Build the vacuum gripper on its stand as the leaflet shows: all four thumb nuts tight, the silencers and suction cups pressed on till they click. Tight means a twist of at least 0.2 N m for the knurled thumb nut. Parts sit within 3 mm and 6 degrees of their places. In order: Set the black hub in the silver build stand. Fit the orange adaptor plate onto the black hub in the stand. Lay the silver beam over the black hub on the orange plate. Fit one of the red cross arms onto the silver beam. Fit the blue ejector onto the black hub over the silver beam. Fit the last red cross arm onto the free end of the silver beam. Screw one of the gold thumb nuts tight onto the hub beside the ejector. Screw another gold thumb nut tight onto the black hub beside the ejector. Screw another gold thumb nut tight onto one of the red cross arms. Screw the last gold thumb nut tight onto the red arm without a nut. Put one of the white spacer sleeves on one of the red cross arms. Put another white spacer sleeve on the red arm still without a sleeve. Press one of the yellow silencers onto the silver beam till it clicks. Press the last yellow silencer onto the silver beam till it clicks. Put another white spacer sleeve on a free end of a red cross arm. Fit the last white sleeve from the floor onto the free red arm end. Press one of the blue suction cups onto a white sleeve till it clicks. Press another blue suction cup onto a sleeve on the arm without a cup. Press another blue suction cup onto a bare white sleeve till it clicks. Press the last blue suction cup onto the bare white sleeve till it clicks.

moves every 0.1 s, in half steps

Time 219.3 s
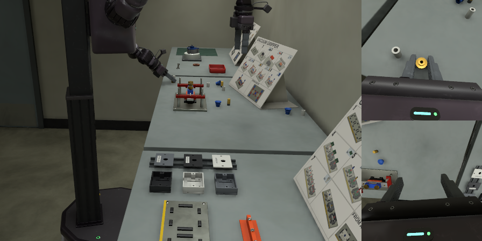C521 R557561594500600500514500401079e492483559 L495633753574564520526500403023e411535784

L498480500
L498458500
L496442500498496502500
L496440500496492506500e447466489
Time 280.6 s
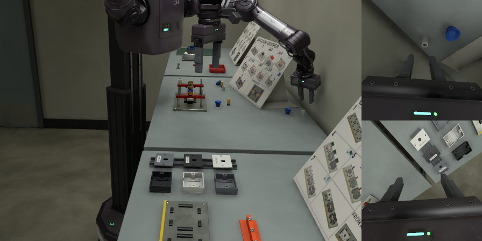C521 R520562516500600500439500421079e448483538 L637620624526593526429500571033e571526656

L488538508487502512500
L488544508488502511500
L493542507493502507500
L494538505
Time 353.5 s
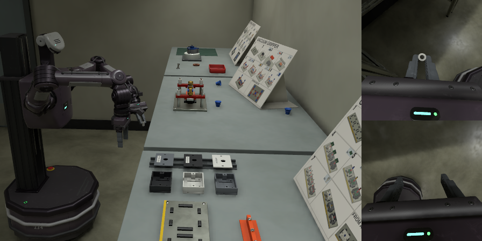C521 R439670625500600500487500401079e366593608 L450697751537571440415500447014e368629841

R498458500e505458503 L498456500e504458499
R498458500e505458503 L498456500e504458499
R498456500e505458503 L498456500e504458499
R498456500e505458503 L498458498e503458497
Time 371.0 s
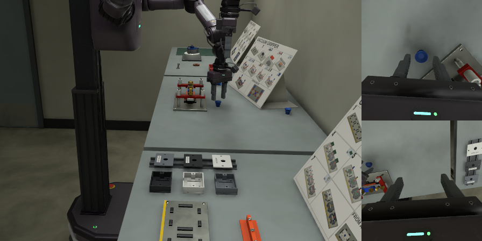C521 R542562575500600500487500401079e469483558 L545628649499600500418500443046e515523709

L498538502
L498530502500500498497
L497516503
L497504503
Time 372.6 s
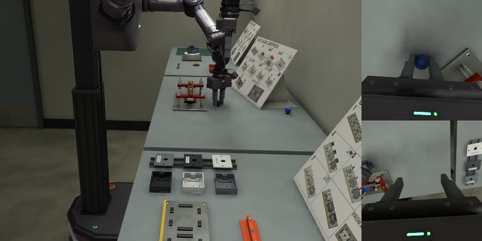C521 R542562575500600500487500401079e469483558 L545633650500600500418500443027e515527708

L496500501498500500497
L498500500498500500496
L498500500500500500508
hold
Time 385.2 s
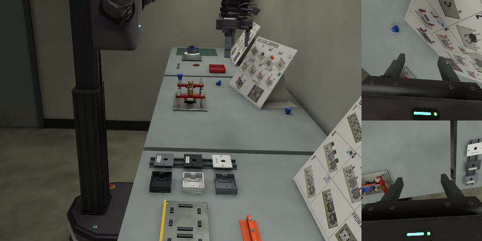C521 R542562575500600500487500401079e469483558 L576577717500600500579500439069e506496745

L497498503
L497498505
L497496507
hold
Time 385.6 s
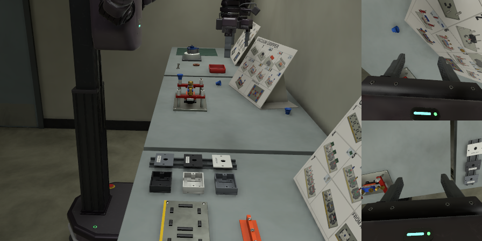C521 R542561575500600500487500401079e469483557 L576576718500600500579500439069e506496745

hold
hold
B501501497
B504505488
B509510474
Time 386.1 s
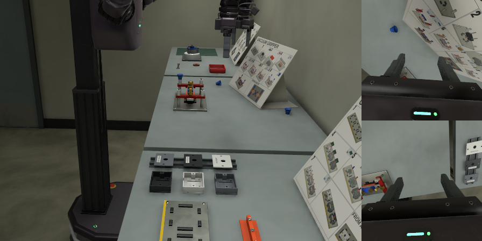C521 R541561573500600500484500401079e468483558 L578576715500600500577500437069e508496745

B514515460
B518519448
B521523439
B523525432
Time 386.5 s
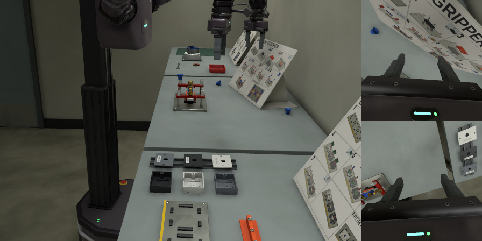C521 R533562563500600500468500405079e460483560 L594576697500600500566500425069e527496738

B525525429
L495498503 B525525429
B524525432
B521523438
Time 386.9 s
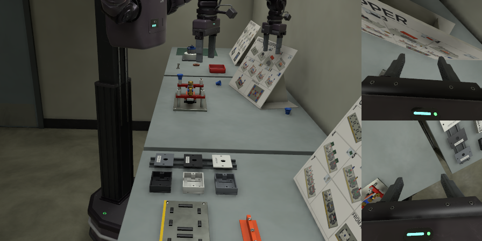C521 R520562552500600500448500414079e447483564 L608576670500600500548500412069e552496724

B518519447
B514515458
B510511471
B505505485
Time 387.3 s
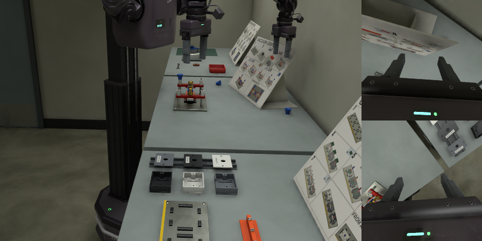C521 R512562547500600500439500421079e440483569 L613576654500600500538500407069e565496713

hold
hold
hold
hold
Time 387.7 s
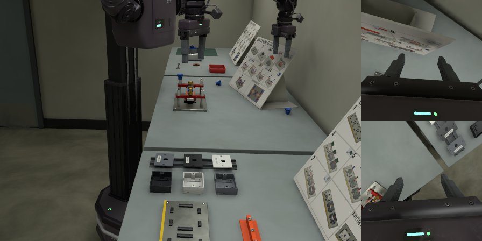C521 R511561547500600500439500421079e439483569 L612576654500600500537500407069e566496712

hold
L499508484
L496514466
L494522452
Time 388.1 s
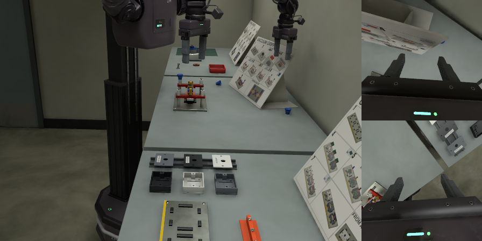C521 R512561547500600500439500421079e439483569 L612579648500600500538500407069e566497708

L493526447500502500500
L493530460
L495528480499502499500
L497516497
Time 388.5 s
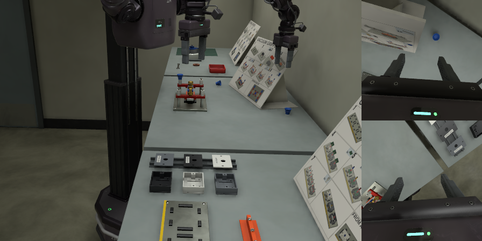C521 R511562547500600500439500421079e439483569 L611585640500600500536500407069e565502699

hold
hold
hold
hold
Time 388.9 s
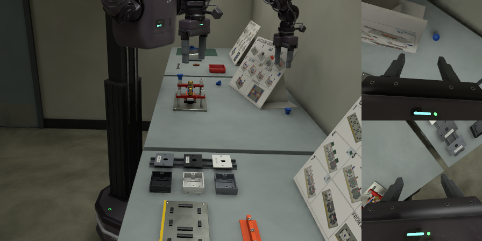C521 R511561547500600500439500421079e439483569 L612585640500600500536500407069e565502699

hold
L497500503
L497500503
hold
hold
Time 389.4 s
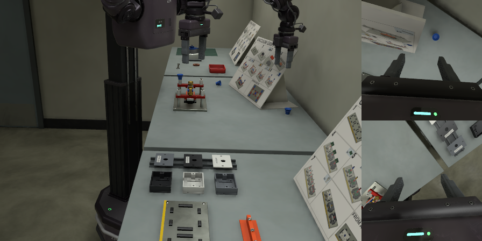C521 R511562547500600500439500421079e439483569 L611585640500600500536500407069e565502699

L497480508500484500500
L494456517500466500500e494480503
L491438535500452500500e490456522
L491430552500444500500e487444536
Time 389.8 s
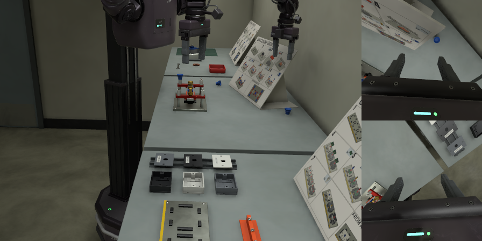C521 R511562547500600500439500421079e439482569 L611575645500600500561500421069e564497703

L491430562499438501500e487450545
L494436568499434501500e490458542
L501450564501432501500e488468535
L509464557501434501500e492480524
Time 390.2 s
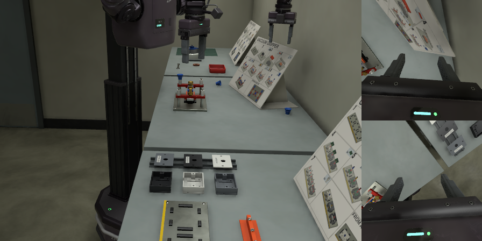C521 R511561547500600500439500421079e439482569 L610562658500600500592500460069e561486715

L513476547501434501500e492488515
L516482545500432500500e495492510
L518486540500432500500e501500507
L519490539500432500500e501502501
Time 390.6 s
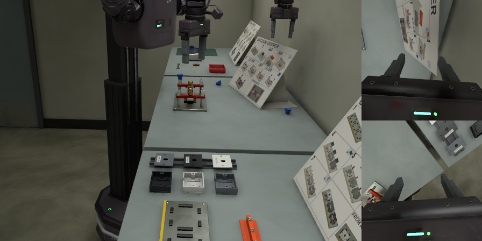C521 R511561547500600500439500421079e440483569 L615558667500600500599500512069e560484720

L524496538500434500500e504506499
L524500538500434500500e508512500
L526504541500432500500e513516502
L526506544500432500500e508512500
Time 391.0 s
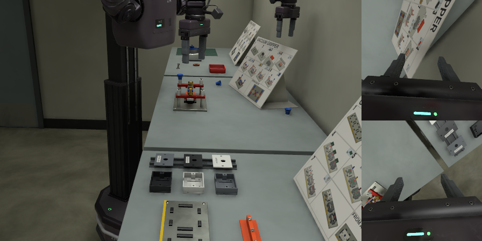C521 R511561547500600500439500421079e439482569 L621559675500600500580500560069e561485722

L526510547500434500500e507512502
L526512549500434500500
L527518559500434500500
L528524572500436500500
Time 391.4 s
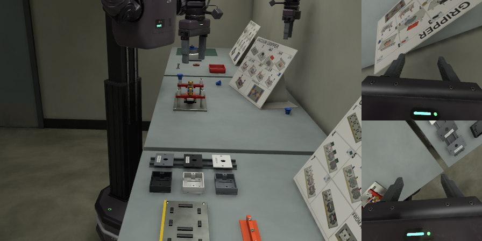C521 R511562547500600500439500421079e439483569 L627562687500600500541500591069e563488726

L523532585500448500500
L517536593500464500500
L510538597500482500500e500518554
L504538596e496520558
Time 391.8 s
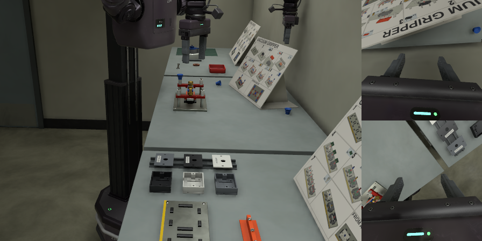C521 R512561547500600500439500421079e439483569 L631571708499600500518500598069e564493739

L498540593499504499500
L494542592501512499500
L492542583501514499500
L490540569500512500500
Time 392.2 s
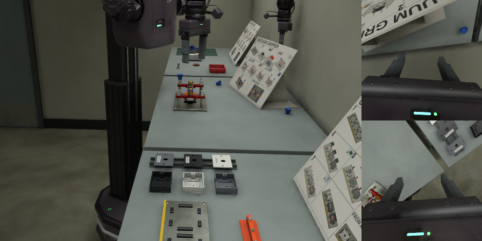C521 R511561547500600500439500421079e439483569 L631581727500600500526500597069e562499753

L492534548500504500500
L495526527
L495514513501496499500
L496502504
